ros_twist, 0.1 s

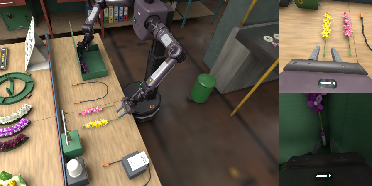R 598 -168 50, 42 -20 -89, 90 1 43, 30. L 461 590 76, 68 -2 -74, -3 -100 0, 40. Base. Camera 680 1289 1187, -29 -57 -76, -93 35 9

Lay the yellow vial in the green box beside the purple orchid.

right_twist: {linear: {x: -0.048, y: -0.028, z: 0.216}, angular: {x: 0.18, y: -0.06, z: -0.09}}
right_gripper: {position: 0.030}
left_twist: {linear: {x: 0.000, y: 0.000, z: 0.000}, angular: {x: 0.00, y: 0.00, z: 0.00}}
left_gripper: {position: 0.040}
cmd_vel: {linear: {x: 0.000, y: 0.000}, angular: {z: 0.00}}
